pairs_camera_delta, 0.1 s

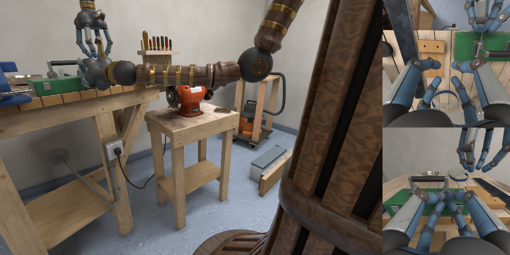R -430 -231 742, -78 -20 60, 47 44 76, 15, tips 0 -17 179, 17 0 179, 0 18 179, -18 0 179. L -454 -355 856, 1 92 38, 13 38 -92, 44, tips 0 31 179, 32 0 179, 0 -32 179, -31 0 179. Base. Camera 1123, -1 -92 -39

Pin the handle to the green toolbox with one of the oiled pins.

R: position x=+2 y=+1 z=-1 grip=+1 thumb thumb_x=+0 thumb_y=+0 thumb_z=+0 index index_x=+0 index_y=+0 index_z=+0 middle middle_x=+0 middle_y=+1 middle_z=+0 ring ring_x=-1 ring_y=-1 ring_z=+0 | L: position x=+0 y=+0 z=+0 grip=-1 thumb thumb_x=+0 thumb_y=+0 thumb_z=+0 index index_x=+0 index_y=+0 index_z=+0 middle middle_x=+0 middle_y=+0 middle_z=+0 ring ring_x=+0 ring_y=+0 ring_z=+0 | base forward=+0 left=+0 turn_left=+0.0
